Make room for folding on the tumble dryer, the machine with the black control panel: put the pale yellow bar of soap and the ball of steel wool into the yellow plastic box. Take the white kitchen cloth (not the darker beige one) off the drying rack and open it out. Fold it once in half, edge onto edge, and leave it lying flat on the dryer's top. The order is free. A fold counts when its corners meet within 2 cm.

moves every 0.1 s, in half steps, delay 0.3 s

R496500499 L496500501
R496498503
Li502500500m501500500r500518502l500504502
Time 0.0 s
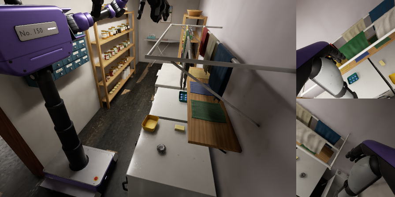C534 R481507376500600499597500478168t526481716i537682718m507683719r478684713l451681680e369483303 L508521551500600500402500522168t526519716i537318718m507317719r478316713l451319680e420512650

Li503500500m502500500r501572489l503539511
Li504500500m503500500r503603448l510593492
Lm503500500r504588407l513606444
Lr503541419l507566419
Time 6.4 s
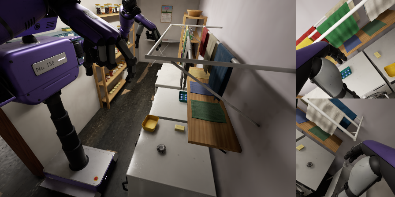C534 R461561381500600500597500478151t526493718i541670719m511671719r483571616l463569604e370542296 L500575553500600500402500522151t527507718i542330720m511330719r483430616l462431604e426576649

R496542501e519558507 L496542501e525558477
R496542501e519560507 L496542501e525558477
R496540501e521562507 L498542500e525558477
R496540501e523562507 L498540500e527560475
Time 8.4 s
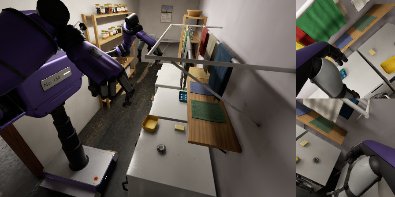C534 R459588380495599511596508472130t527503718i541659719m511660719r483571616l463569604e368570292 L503604549502600502406501533132t527497718i541339720m511340719r483430616l462431604e432608645

R465544461562534536500t500509500i500488500m500488500 L534602426509550477500t500488500i500513500m500512500e513568481
R466540465560532536500t500509500i500495500m500489500 L525598431511546475500t500490500i500512500m500512500
R468538468560532538500t500509500i500495500m500495500 L522596436513544476500t500490500i500505500m500505500
R470536468557530542500t500498500i500499500 L521590446515540478500t500491500i500505500m500504500e518564468
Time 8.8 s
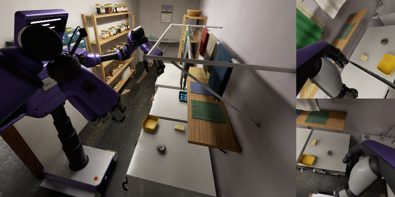C534 R453599374483583554583541463105t527514718i541644719m511646720r483571616l463569604e355587278 L514623534513599506424506565106t526486718i541352719m511354719r483430616l462431604e433618644

R472532468557530542500t500505499i500493500m500496499r500500498l501500498 L520582452516538482500t501500500i500501500
R476530469557530542500t500502500i500499500m500498500r500499500l501500500 L526580457514538488500t501491499i500508500m500508499r500500497l501500497
R478530469557528544500t500505500m500499500 L534580456511540491500t500499500i500501500m500501500r499500500l501500500
R482532467555526545500t500505500i500499500m500498500r499500500e455546490 L543582451505540493500t500486499i499506500m500506499r500500497l501500498
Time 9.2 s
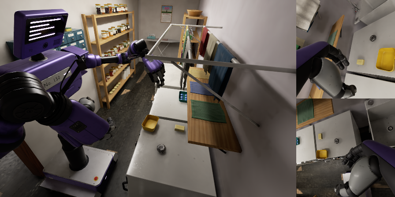C534 R447605370482545587559576472087t527524718i541637719m511637720r483571616l463569604e339603269 L521643521531594511451506587083t526473718i541363719m511365719r483430616l462431604e435629640

R486536470555524545500t500515498i500493499m500493498r499501496l500500496e457540492 L549586446501538494500t499502500i500499500m500497500r500500502l500500502
R488538472555524545500t500502500i500501500m500501500r500501500l500500501e460536495 L558584443499534494500l500500501
R489546474554524547500i500503500r500500501e464538497 L558590439495532493500t500506501
R495544477554522547500e470528498 L565586434493530491500
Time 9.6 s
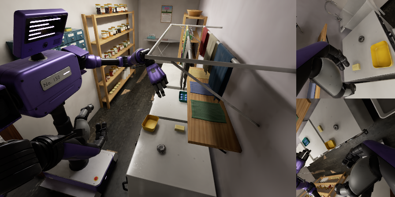C534 R444609364499495600523597505079t527528718i541634719m511634719r483570615l463569604e321614264 L531663509541591509482498598069t527464717i541369719m511370719r483430614l463431603e439636633

R494548483554520547500 L565586436491526489500
R497550492554518549500 L565590436492522487500
R498546500552516549500 L569588434492520485500
R499544508550516549500 L569590434492518485500
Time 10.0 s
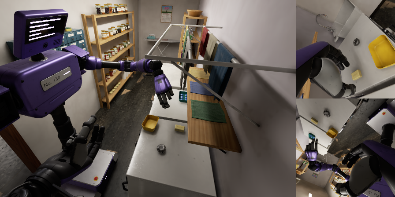C534 R444616359525459588494590543080t527529718i541635719m511635719r483570615l463569605e305619262 L545681495544590497507499600076t526469718i541367719m511367719r483430616l463431604e445645621

R502538514550516551500 L567590436494514483500e519544402
R508530519550514553500 L560584445496510483500e514538407
R514520520550512553500 L552568454496508481500e511532417
R518512515548512553500 L536550468498504486500
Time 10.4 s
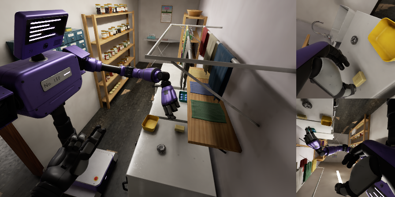C534 R447623357551444565476564573080t527529718i541635719m511635719r483570615l463569605e295623263 L559698482547587487521503598076t526469718i541367719m511367719r483430616l463431604e450656604

R525504507545512554500 L521532481498500488500
R529500498545512556500 L507512493
R530500490545512556500 L498502498499500494500
R531504476543512558500
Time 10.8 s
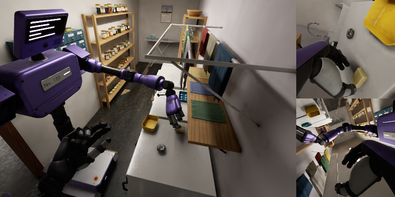C534 R454628359582453533470514594080t527529718i541635719m511635719r483570615l463569605e291623263 L572714471553583482529502596076t526469718i541367719m511367719r483430616l463431604e452661590

R531508464543512558500
R526512455543514558500 L498498502
R521516450543516558500
R511520445543516558500
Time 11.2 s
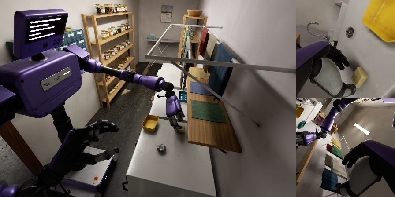C534 R463632354598486512484471594080t527529718i541635719m511636719r483570615l463569605e288621263 L572715471555581482529502596076t526469718i541367719m511367719r483430616l463431604e452662589

R503522444543516554500
R495520449538516547500
R487516458531514540500
R485512464528512534500
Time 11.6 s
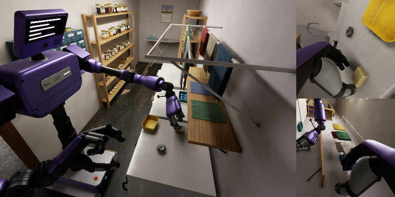C534 R468638344597525503511444582080t527529718i541635719m511636719r483570615l463569605e283617264 L572715471556581482529502596076t526469718i541367719m511367719r483430616l463431604e452663590

R490506470519510523500
R492504481509506511500
R484500484503506504500e512506498
R484490484504504503500e510504499
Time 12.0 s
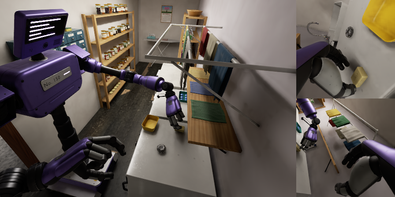C534 R466645334582557505542434562080t527529718i541635719m511636719r483570615l463569605e278614264 L572715471556581482529502596076t526469718i541367719m511367719r483430616l463431604e452663590

R494492499504502503500e531508494
R499506506505500507500
R498510500505500509500
R493504495505502507500
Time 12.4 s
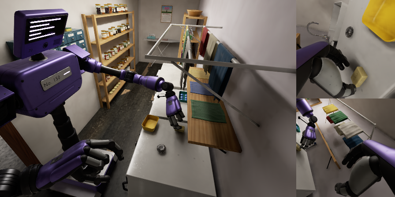C534 R464645331580560505547433558080t527529718i541635719m511636719r483570615l463569605e275612265 L573716471556581482529502596076t526469718i541367719m511367719r483430616l463431604e452662590

R490498497505500507500
R491498495505502507500
R495500495505502505500
R495502493505502505500
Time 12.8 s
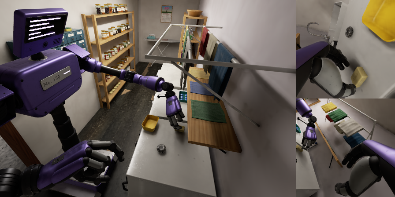C534 R463647331577564507551434555080t527529718i541635719m511636719r483570615l463569605e276611265 L573716471556581481529502596076t526469718i541367719m511367719r483430616l463431604e451662589

R493500495505502507500
R491498495505502507500
R493498493505502507500
R493500493505502507500
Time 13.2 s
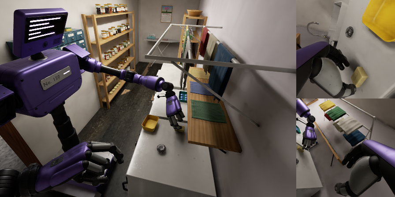C534 R462647330573568509555434551080t527529718i541635719m511636719r483570615l463569605e275610265 L573716471556581482529502596076t526469718i541367719m511367719r483430616l463431604e451662589

R491500493507502509500
R478500485517506520500
R465498477528510532500
R465496477526508530500
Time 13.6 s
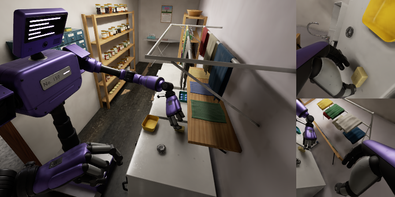C534 R461648329570571510559435548080t527529718i541635719m511636719r483570615l463569605e274610265 L572715471556581482529502596076t526469718i541367719m511367719r483430616l463431604e451662589

R474496486518504518500
R486498496507502509500
hold
hold
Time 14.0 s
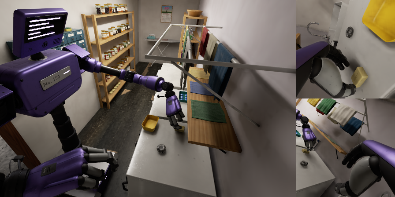C534 R454648325555581521574441533080t527529718i541635719m511636719r483570615l463569605e271608266 L572715471556581481529502596076t526469718i541367719m511367719r483430616l463431604e451662589

hold
hold
hold
R498500498 L500496502
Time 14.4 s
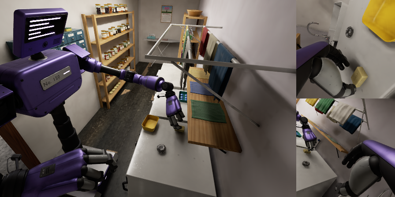C534 R453649325553582522576443531080t527529718i541635719m511636719r483570615l463569605e270608266 L572715471556581481529502596076t526469718i541367719m511367719r483430616l463431604e451662589

hold
hold
hold
L498496502
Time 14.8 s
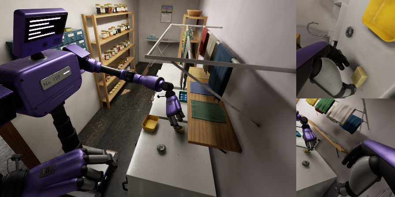C534 R453649325553582522576443531080t527529718i541635719m511636719r483570615l463569605e270608266 L573715471556581482529502596076t526469718i541367719m511367719r483430616l463431604e451662589

hold
R496498497 L500498500500500502500
L502502500501500504500
L508506499503500510500
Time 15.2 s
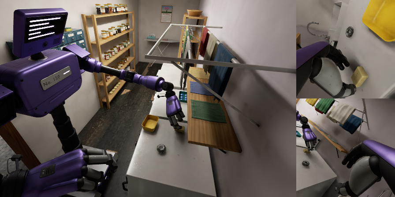C534 R453649325553582522576443531080t527529718i541635719m511636719r483570615l463569605e271608266 L573715471556581482529502596076t526469718i541367719m511367719r483430616l463431604e451662589

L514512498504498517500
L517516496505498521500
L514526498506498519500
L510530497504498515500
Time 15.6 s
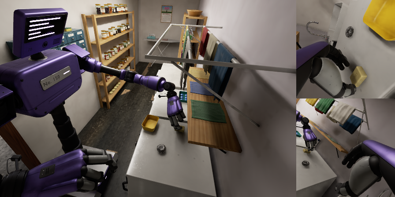C534 R453649325553582522576443531080t527529718i541635719m511636719r483570615l463569605e270608266 L574717471551584482529503596076t526469718i541367719m511367719r483430616l463431604e453660586

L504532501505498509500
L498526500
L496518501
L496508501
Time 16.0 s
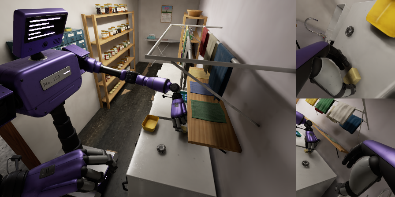C534 R453649325553582522576443531080t527529718i541635719m511636719r483570615l463569605e270608266 L577723470539591484529505596076t526469718i541367719m511367719r483430616l463431604e457655570

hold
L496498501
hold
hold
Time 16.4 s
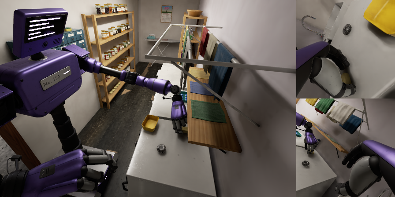C534 R453649325553582522576443531080t527529718i541635719m511636719r483570615l463569605e270608266 L577728470538591486528504596076t526469718i541367719m511367719r483430616l463431604e458655567

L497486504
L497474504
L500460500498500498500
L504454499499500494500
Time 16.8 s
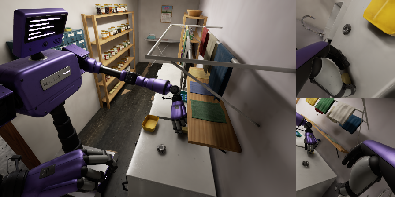C534 R453649325553582522576443531080t527529718i541635719m511636719r483570615l463569605e270608266 L577728470538591486528503596076t526469718i541367719m511367719r483430616l463431604e457656568

L512454498498500488500
L521460495496500481500
L531472494493500475500e502500482
L535484493492500471500
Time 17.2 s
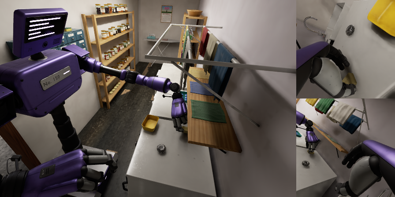C534 R453649325553582522576443531080t527529718i541635719m511636719r483570615l463569605e270608266 L578720470541590485528503596076t526469718i541367719m511367719r483430616l463431604e458654570

L535490495492500471500
L529492494493500475500
L521492497494500481500
L510494497496500487500
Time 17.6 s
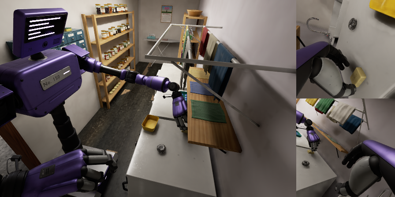C534 R453649325553582522576443531080t527529718i541635719m511636719r483570615l463569605e270608266 L587715468557581482528502596076t526469718i541367719m511367719r483430616l463431604e457655574

L504496501497500492500
hold
hold
hold
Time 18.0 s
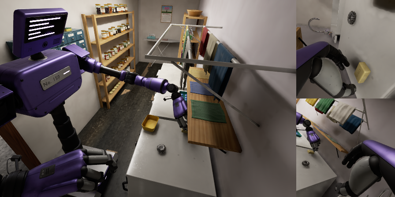C534 R453649325553582522576443531080t527529718i541635719m511636719r483570615l463569605e270608266 L592714466565573480528501596076t526469718i541367719m511367719r483430616l463431604e455660576

hold
L492494503499500496500
L483494504497500492500
L473492507496500485500
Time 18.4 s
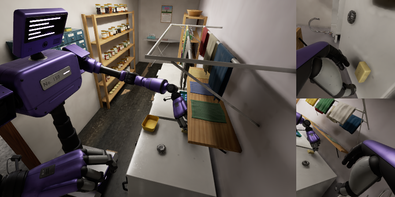C534 R453649325553582522576443531080t527529718i541635719m511636719r483570615l463569605e270608266 L592714466566572479528501596076t526469718i541367719m511367719r483430616l463431604e455660576

L467490506494500481500
L467494506494500483500
L475500503495500489500
L494508499499500504500
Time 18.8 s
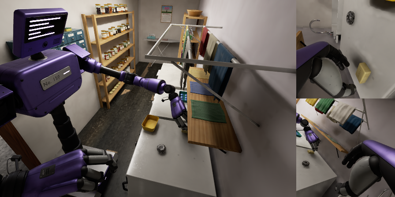C534 R453649325553582522576443531080t527529718i541635719m511636719r483570615l463569605e270608266 L588712467572566478528501596076t526469718i541367719m511367719r483430616l463431604e452664582

L510514497504502519500
L523518495507502527500
L527522493508500531500
L523526495508498529500
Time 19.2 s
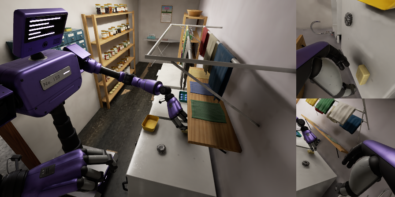C534 R453649325553582522576443531080t527529718i541635719m511636719r483570615l463569605e271608266 L586714467574563478527502596076t526469718i541367719m511367719r483430616l463431604e448670589

L515526496507498523500
L504530499504496513500
L500530500503496504500
L498524502504496501500
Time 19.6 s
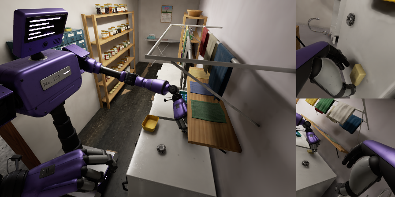C534 R453649325553582521576443531080t527529718i541635719m511636719r483570615l463569605e270607266 L591720466558579479529504596076t526469718i541367719m511367719r483430616l463431604e455660571

L496514501
L494504501
hold
hold
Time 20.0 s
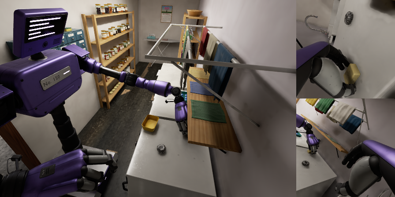C534 R453649325553582522576443531080t527529718i541635719m511636719r483570615l463569605e270608266 L592727466553582481528504596076t526469718i541367719m511367719r483430616l463431604e457656561

hold
Lt500494499i500504500m500503500
Lt500493500m500504501
Li500505500
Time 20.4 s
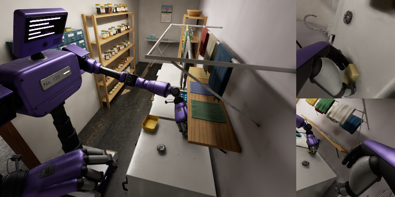C534 R453649325553582522576443531080t527529718i541635719m511636719r483570615l463569605e270608266 L591728466554582482528503596076t526469718i541367719m511367719r483430616l463431604e457657562

Lt500497500i500504500m500504500
Lt500497500i500504500m500505500
Lt500496500i500505500m500506500
Lm501505500
